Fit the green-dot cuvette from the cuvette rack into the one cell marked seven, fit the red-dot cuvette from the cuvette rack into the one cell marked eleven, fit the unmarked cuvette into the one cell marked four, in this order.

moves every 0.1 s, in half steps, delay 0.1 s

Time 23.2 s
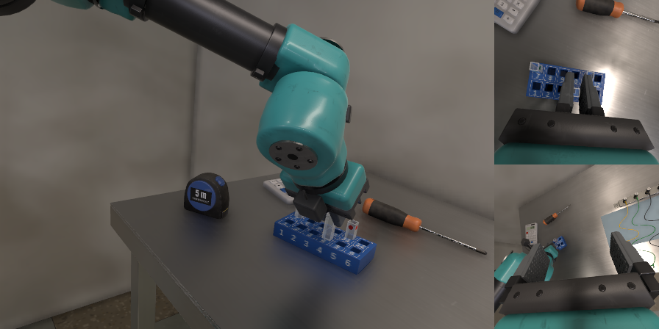C518 R552482314557563553552522417094 L539551377544572554577500437012

L500518500
L500514500
hold
L500502500
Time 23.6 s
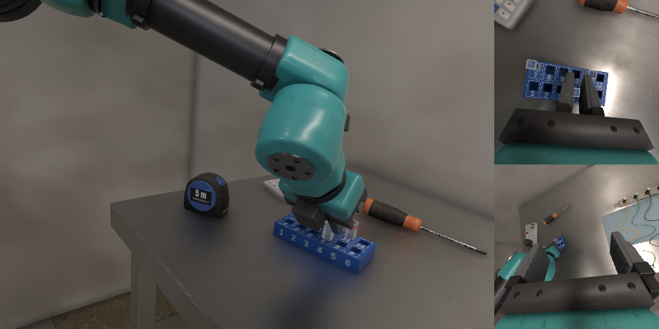C518 R552482314557563553552522417094 L539554377544572554577500437012

hold
hold
L500502500500500500514
hold
hold
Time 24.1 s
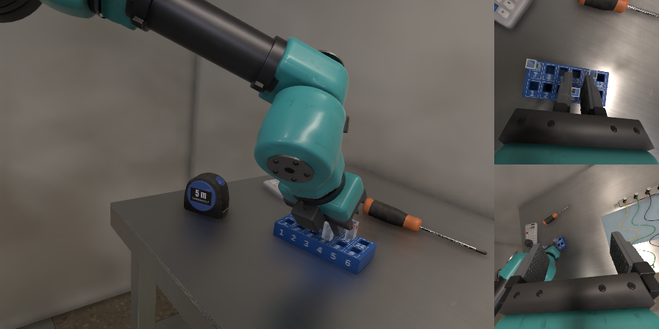C518 R552482314557563553552522417094 L538555377544572554577500437025

hold
L500496500
L500488500
L500478500
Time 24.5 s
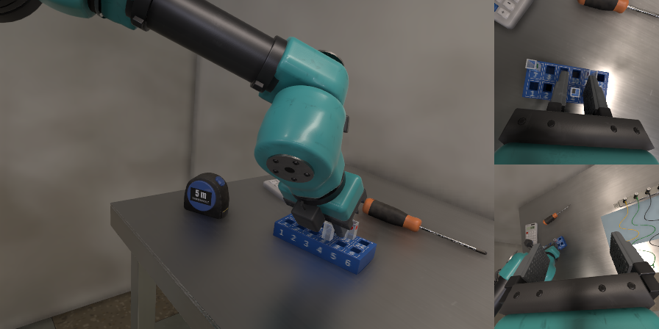C518 R552482314557563553552522417094 L538553377544572554577500437026

L500470500
L497460497
L492454491
L484448479500500500514
